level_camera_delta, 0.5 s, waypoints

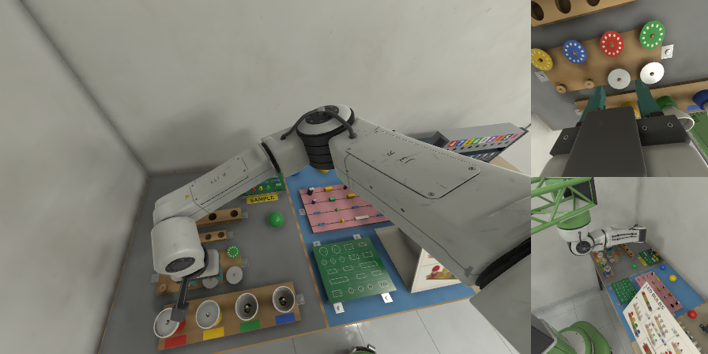R -154 557 119, 0 100 -1, 99 0 16, 55. Base. Camera 616, 0 77 64, 100 0 0

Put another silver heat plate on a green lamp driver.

R499532502501499500500 B500500500
